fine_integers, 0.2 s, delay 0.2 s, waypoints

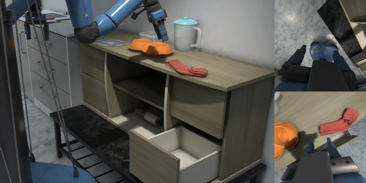R 345 -535 580, 13 -32 -94, -88 -48 5, 46. L 488 153 515, 0 0 -100, 0 -100 0, 94. Base. Camera -1096 -728 878, 91 19 -36, 21 -98 0
34516,-53522,57997,24937,-14703,4094,4583,48823,15309,51522,-31413,0,5,9400,0,0,0

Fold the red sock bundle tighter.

34995,-54926,54937,25409,-14880,2676,4883,48872,15315,51525,-31416,1,3,9400,-23,34,0
